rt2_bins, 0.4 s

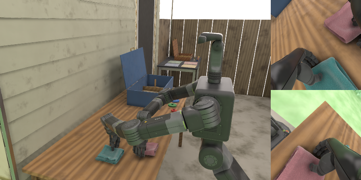R 351 20 801, 2 -27 -96, -6 96 -27, 34, tips 15 23 124, 21 71 125, 4 71 125, -13 71 122, -28 73 109. L 537 42 801, 0 26 -96, 0 96 26, 33, tips 15 -23 124, 20 -71 125, 4 -71 126, -13 -71 122, -28 -73 109. Base. Camera 15 1083 1572, 33 -89 -31, -94 -35 1

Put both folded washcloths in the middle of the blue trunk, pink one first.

0 128 126 127 118 126 128 184 128 129 129 128 126 128 128 126 128 128 127 128 128 126 128 128 130 127 138 127 128 226 129 116 125 128 134 127 128 132 127 128 130 128 128 130 128 128 128 128
